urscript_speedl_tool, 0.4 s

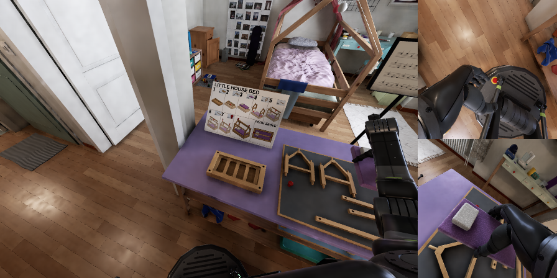R 691 545 366, 3 100 6, 93 0 -38, 96, tips 15 -9 124, 21 102 124, 4 102 125, -13 102 122, -30 107 101. L -268 927 -42, 76 65 4, 62 -71 -34, 60, tips 15 -9 124, 21 -84 126, 4 -84 125, -12 -85 122, -28 -87 109. Base. Head -8 46. Camera 1437, 0 73 69, 100 0 0

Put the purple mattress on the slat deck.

speedl(in_tool([-0.005, -0.021, 0.001, 0.01, 0.00, -0.07]), a=5) # right
rq_move(39) # right
set_thumb([0.000, 0.000, 0.000]) # right
set_index([0.000, 0.000, 0.000]) # right
set_middle([0.000, 0.000, 0.000]) # right
set_ring([0.000, 0.000, 0.000]) # right
set_little([0.000, 0.000, 0.000]) # right
speedl(in_tool([0.000, 0.001, 0.000, 0.00, 0.00, 0.00]), a=5) # left
rq_move(95) # left
set_thumb([0.000, 0.000, 0.000]) # left
set_index([0.000, 0.000, 0.000]) # left
set_middle([0.000, 0.000, 0.000]) # left
set_ring([0.000, 0.000, 0.000]) # left
set_little([0.000, 0.000, 0.000]) # left
set_base([0.000, 0.000, 0.000])
set_head([0.00, 0.00])
